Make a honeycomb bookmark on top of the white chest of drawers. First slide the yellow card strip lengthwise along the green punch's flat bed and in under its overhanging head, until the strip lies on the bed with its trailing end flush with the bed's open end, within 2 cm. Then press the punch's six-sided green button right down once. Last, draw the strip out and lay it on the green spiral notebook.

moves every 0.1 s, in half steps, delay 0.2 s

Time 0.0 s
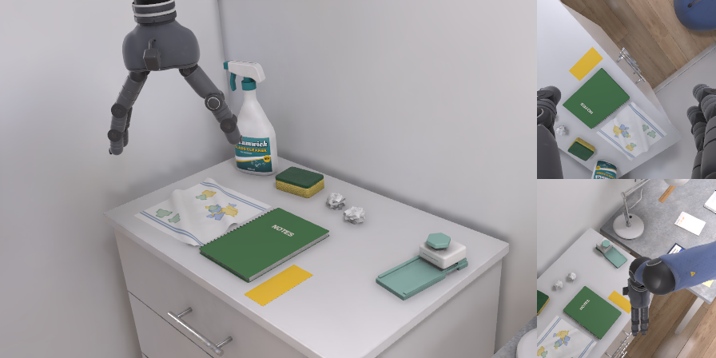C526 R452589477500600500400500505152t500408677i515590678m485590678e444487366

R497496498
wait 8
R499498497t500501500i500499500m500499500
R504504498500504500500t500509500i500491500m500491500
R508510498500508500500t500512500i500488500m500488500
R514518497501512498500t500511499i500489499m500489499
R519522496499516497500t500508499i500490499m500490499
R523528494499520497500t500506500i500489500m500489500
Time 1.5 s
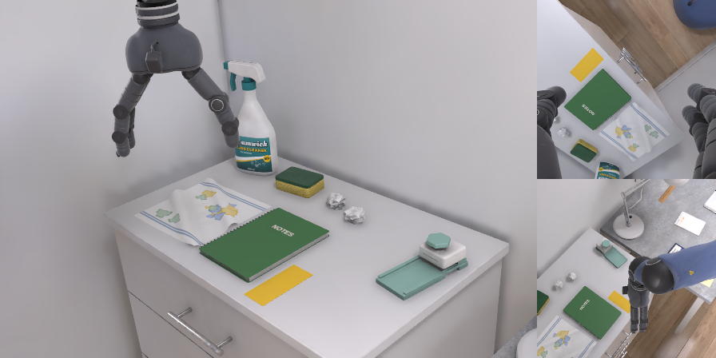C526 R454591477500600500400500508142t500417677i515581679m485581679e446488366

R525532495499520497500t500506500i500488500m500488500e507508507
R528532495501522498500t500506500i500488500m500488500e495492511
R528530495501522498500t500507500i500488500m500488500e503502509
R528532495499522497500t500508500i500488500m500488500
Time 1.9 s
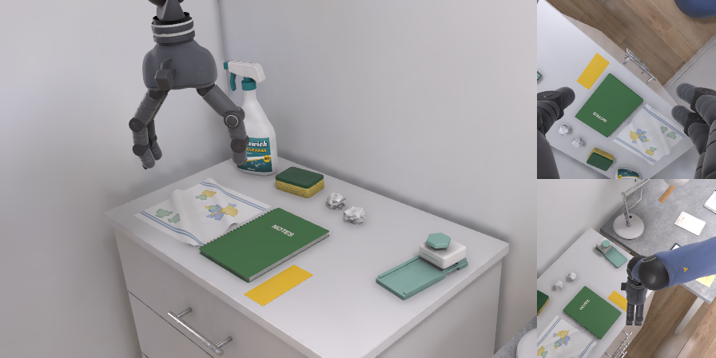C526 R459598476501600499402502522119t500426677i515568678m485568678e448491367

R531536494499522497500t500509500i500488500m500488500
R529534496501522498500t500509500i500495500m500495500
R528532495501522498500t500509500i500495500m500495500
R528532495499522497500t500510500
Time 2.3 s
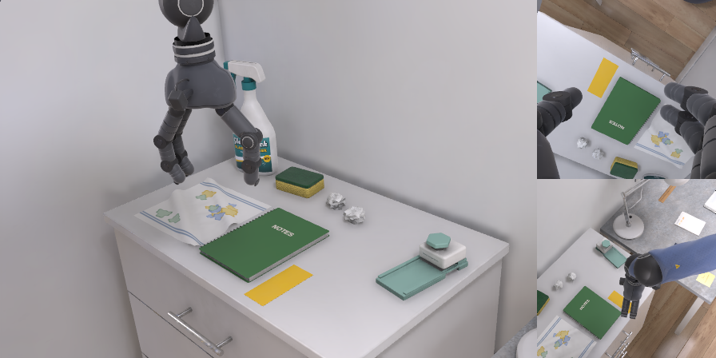C526 R466606476502600498408503539094t500436677i515553678m485553678e450493369

R527534496499522497500t500503500i500499500m500499500
R528532498499522497500t500505500i500494500m500494500
R529534496499522497500t500503500i500499500m500499500
R531536494499524497500t500506500i500496500m500496500
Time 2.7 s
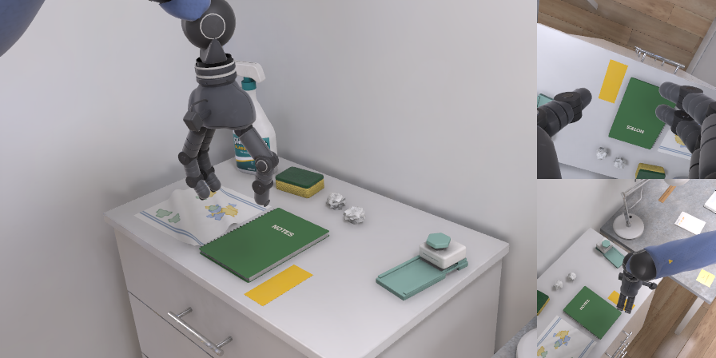C526 R473614475503600498416503554080t500446677i515549678m485549678e455498370

R528538495499522497500t500502500i500502500m500502500
R527542496501518498500t500501500
R524548497501516498500
R518550495499512497500e521532515
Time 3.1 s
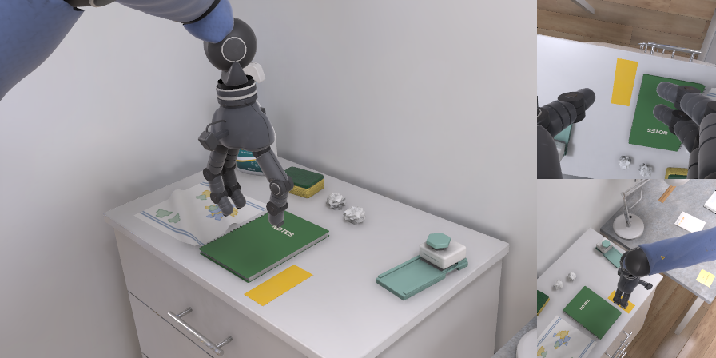C526 R480623474503600496427505568072t500451677i515546678m485546678e459504373

R514550497499506497500e519528515
R511550498
R509550497
R508546496
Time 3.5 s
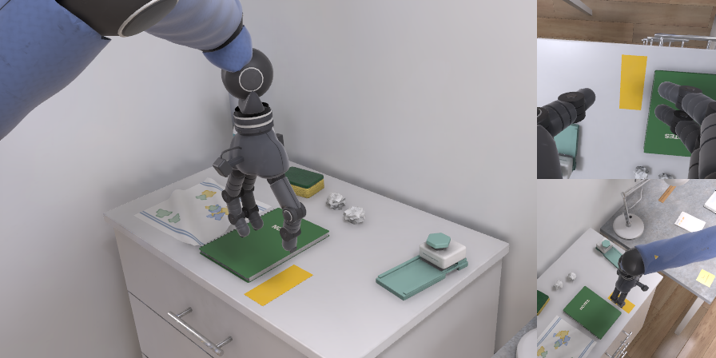C526 R485633474504600496433505574074t500450677i515548678m485548678e464510375

R507542497
R504532498
R501522498
R501508498
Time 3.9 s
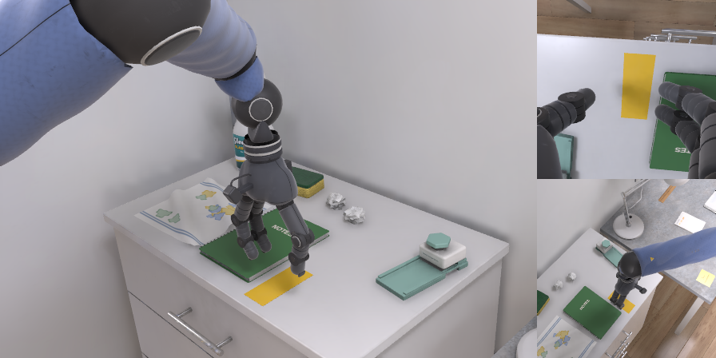C526 R488645474504600496433505574074t500450677i515548678m485548678e467517376

hold
hold
hold
hold
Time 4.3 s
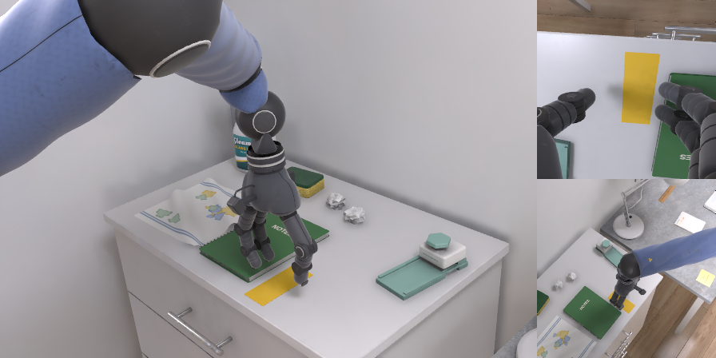C526 R488649474504600496433505574075t500450677i515548678m485548678e469519377

hold
R497494498
R495492497
hold
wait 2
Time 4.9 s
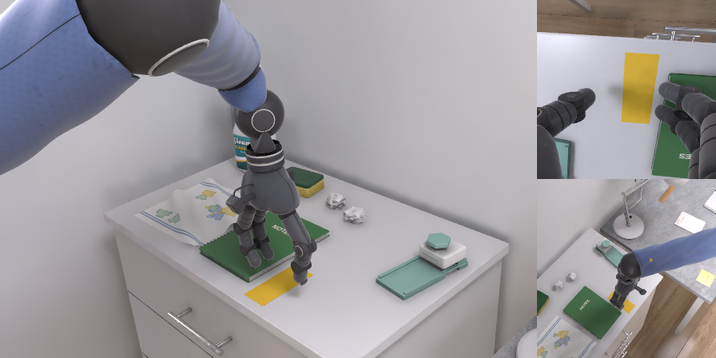C526 R488648474504600496433505574075t500450677i515548678m485548678e468519376

R503514502
R508530506499500502500
R507534505
R500530500
R498520496
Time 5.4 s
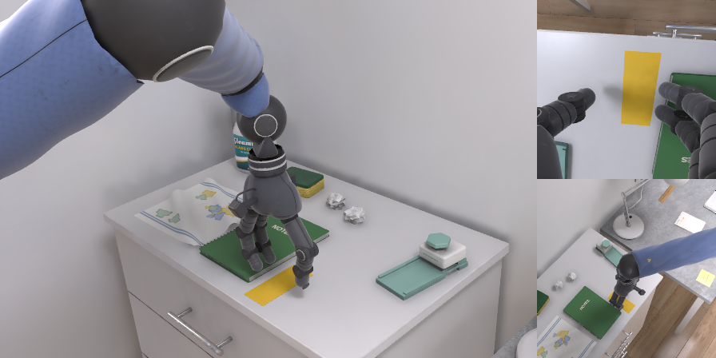C526 R489651474504600496433505574075t500450677i515548678m485548678e470521378

R499512494
R505506489
R514504480
R520504475
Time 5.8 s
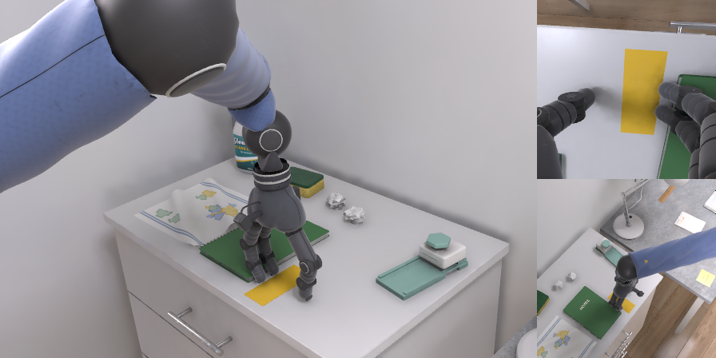C526 R490657475503600496433505574075t500450677i515548678m485548678e471524379

R520504475
R518502474m500496501
R516500477t500504496i500495498m500495500
R507494486t500509489i500488486m500488489e498494503
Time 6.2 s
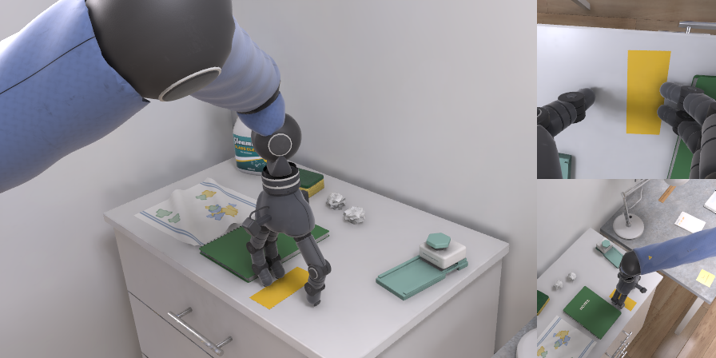C526 R493657471502600497433504574077t500450677i515550678m485551678e471524375

R497486493498500499500t500512484i500487483e497492505
R490484500502500501500t500509491i500497497m500497499e499498502
R485490504503500502500t500507499i500497502m500495500
R482494505503500502500t500498501i500499496m500496492
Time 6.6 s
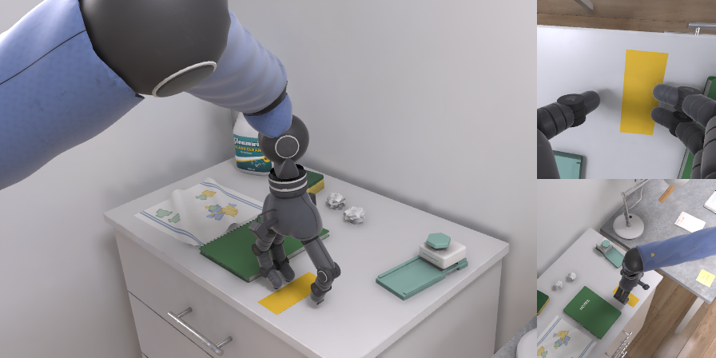C526 R496657468503600497433504574060t500458669i515539670m485541672e470522373

R482496505503500502500t500497498m500497492
R482496505503500502500t500499495m500499493
R485496504504500505500t500505498i500497500m500497500
R491494503t500499500i500500499m500499498
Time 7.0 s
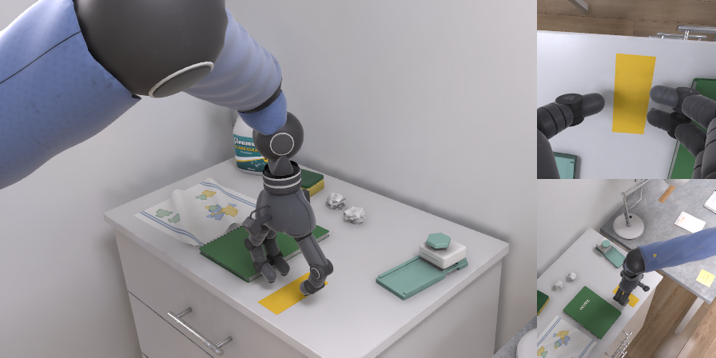C526 R493655469501600499433501574048t500464664i515534664m485535665e470522372

R496496499t500500501i500498499m500499499
Rt500504500i500495498m500495497
Rt500500499i500501500m500501500
R498498499501502498500t500498499i500503501m500502500
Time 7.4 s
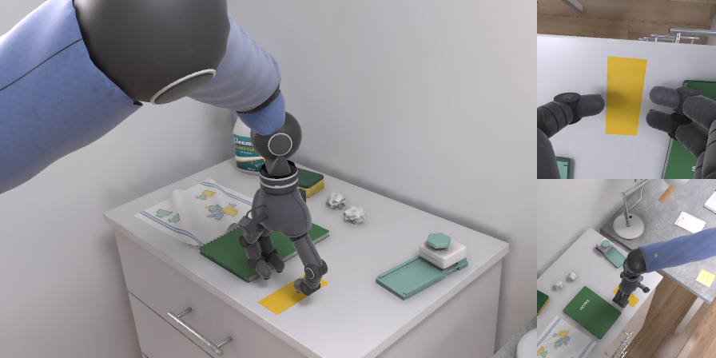C526 R490655470498600501433499574047t500464661i515533661m485534662e470523371

R499508497t500497499i500504501m500503500
R499520497501504498500t500499499
R499524497
R498520496
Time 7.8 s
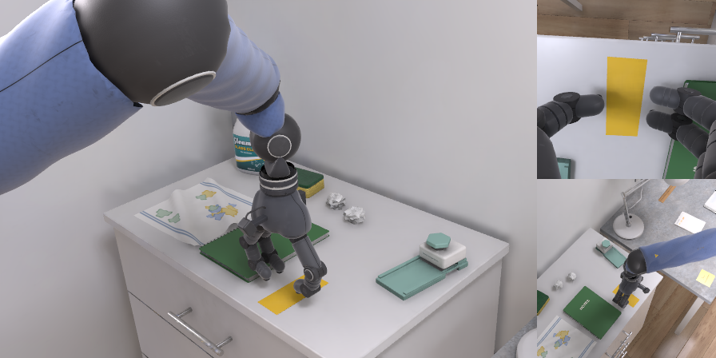C526 R490656470499600501434499575048t500464660i515534661m485534661e470523370

R497514498
R498510499
hold
hold
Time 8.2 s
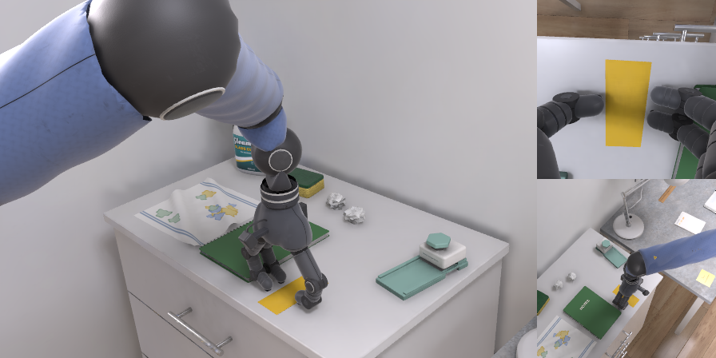C526 R490661470499600501435499576048t500464659i515535661m485535661e472526371

Rt500504499i500496499m500496499
Rt500512499i500488499m500488499
hold
Rt500501500i500500499m500499500
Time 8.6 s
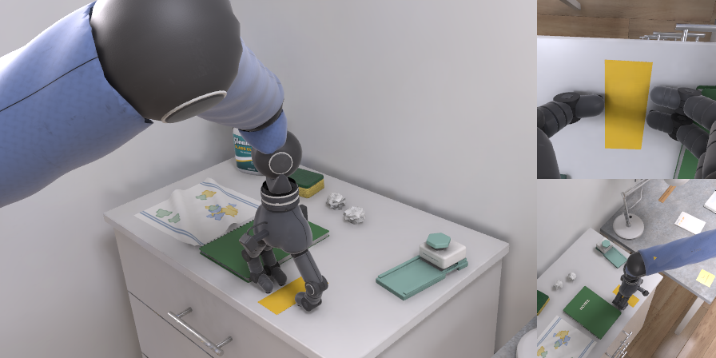C526 R491662470499600501435499576044t500466659i515533660m485533660e472527371

Rt500503498i500499498m500498498
Rt500504497i500498497m500498497
hold
Ri500497499
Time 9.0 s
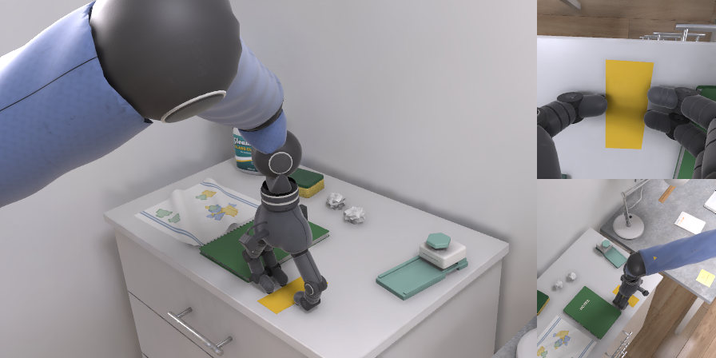C526 R491662470500600501435499576041t500468659i515531660m485531661e472527371

hold
hold
R497488498
R497478498
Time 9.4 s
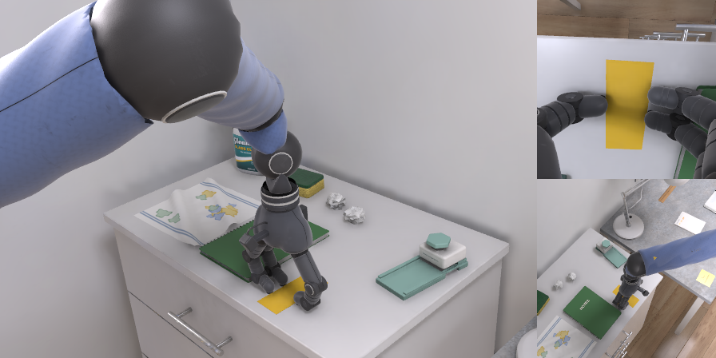C526 R491662470500600501435499576041t500468659i515532660m485532660e472527371

R498468499
R498464499
R503456499
R511454498
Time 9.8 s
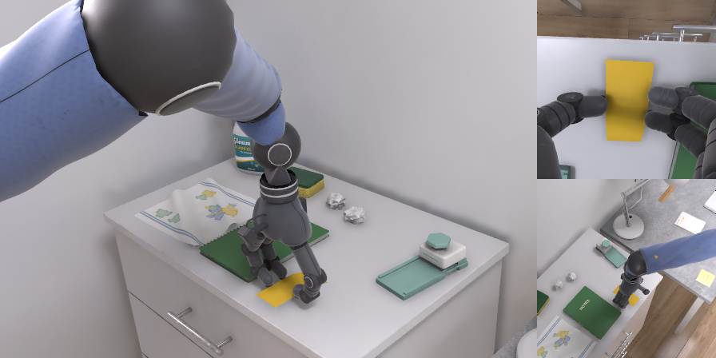C526 R491658470500600501435499576041t500468659i515532660m485532660e471525370

R527466496500504500500
R544480496
R567490497500506500500
R584494497498508499500e507510529
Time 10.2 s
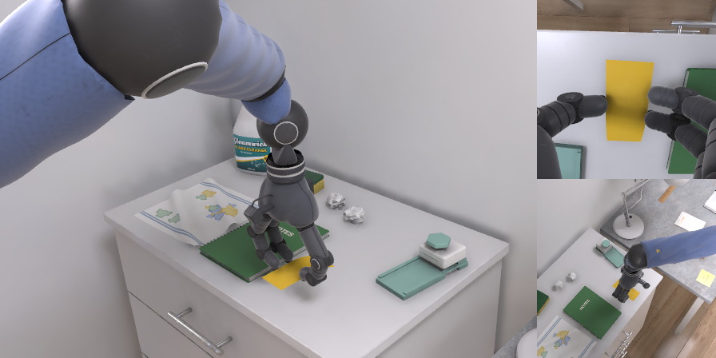C526 R494650470500600502436499577041t500468659i515532660m485532660e469521369

R593496498498508499500e510514536
R596494498501510498500e512520535
R592494497501510498500
R581494495501508498500
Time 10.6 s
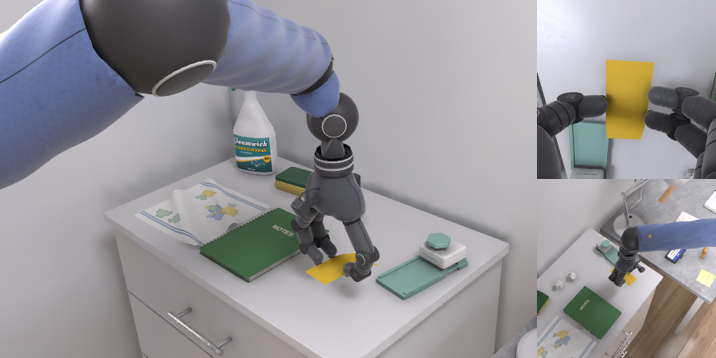C526 R515649470499600501441499581041t500468659i515532660m485532660e470522374

R561498496t500501500i500499500m500498500
R541502497499504497500t500502501i500496501m500496501
R518514498
R506522499t500503501i500495501m500496501
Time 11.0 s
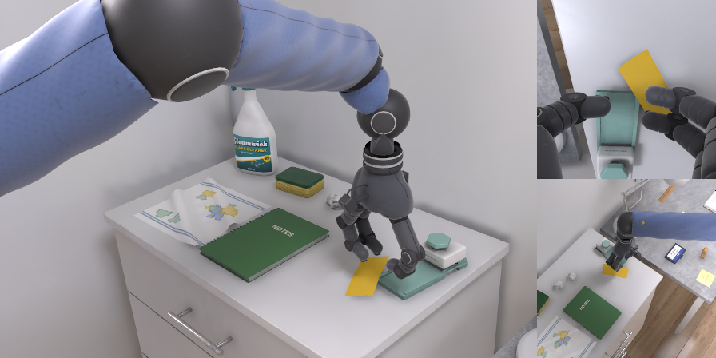C526 R531650469499600501445498583034t500471658i515529659m485528659e472525380

R498516499t500503500i500495500m500495500
Rt500503500i500495500m500495500
Rt500503500
Rt500499500i500499500m500499500
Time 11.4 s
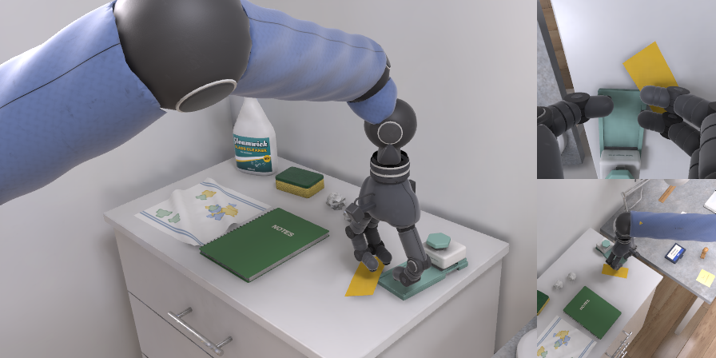C526 R533654469499600501446499584025t500475658i515523660m485523660e473528382

Rt500501499i500498499m500498499
Rt500493500i500508500m500508500
R496496499t500487502i500517504m500517504
R492492502502500501500t500484510i500524517m500524517
R488490504t500482517i500516515m500516515
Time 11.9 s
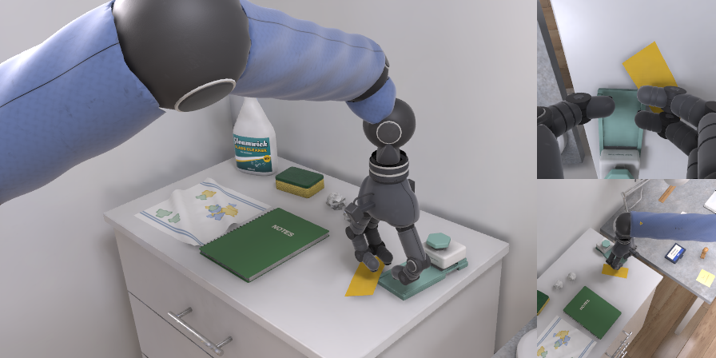C526 R533654469500600501446499584024t500475658i515521660m485522660e473528381

R486492503i500508509
R485490504502500501500i500505504m500505504
R487490505503498502500t500498502
R485490504m500503502
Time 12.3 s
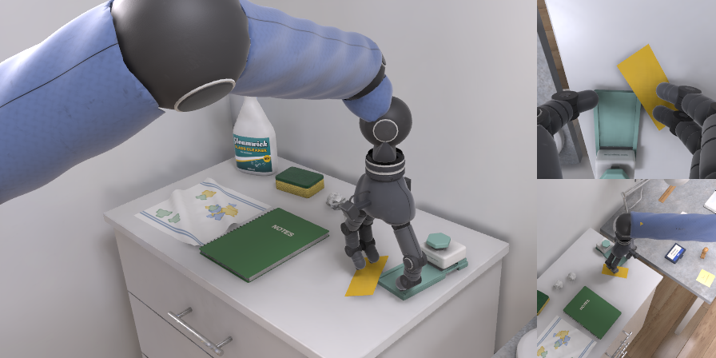C526 R531653470499600501446498584068t500453674i515544676m485544675e473528381

R484490506502500501500t500499500
R483488508502500501500
R484490506503500502500
R485490504
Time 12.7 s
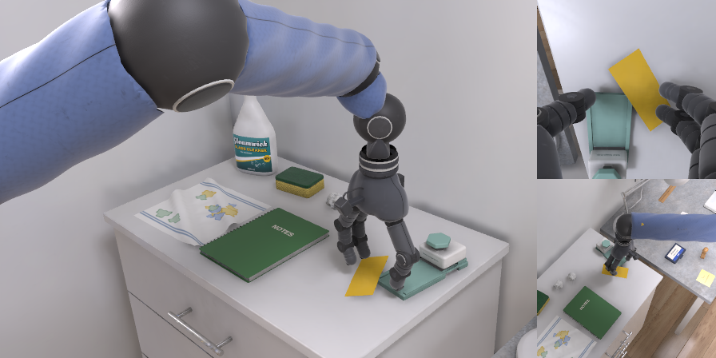C526 R528651472498600503445496584075t500451676i515548678m485549678e473528380

R486492503502498501500
R488492504502498501500
R489492505
R491492503502500501500
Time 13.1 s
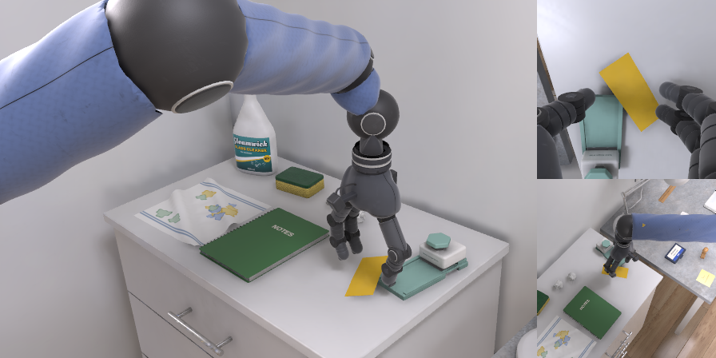C526 R525650473497600505445494583075t500450677i515548678m485548678e473527378

R493494500
hold
hold
R497510498
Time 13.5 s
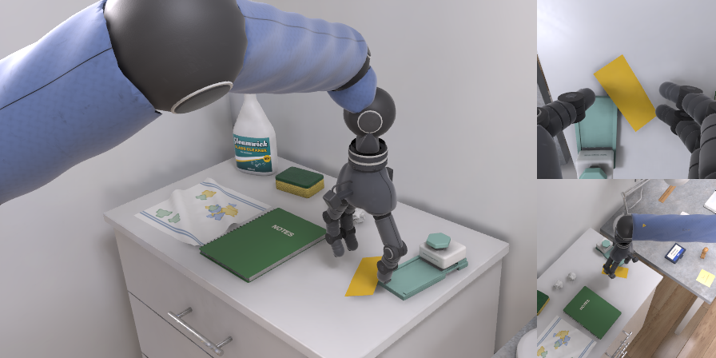C526 R524649474496600506445493583075t500450677i515548678m485548678e473527378

R496524499
R498530499
R498526499501500498500
R496518499
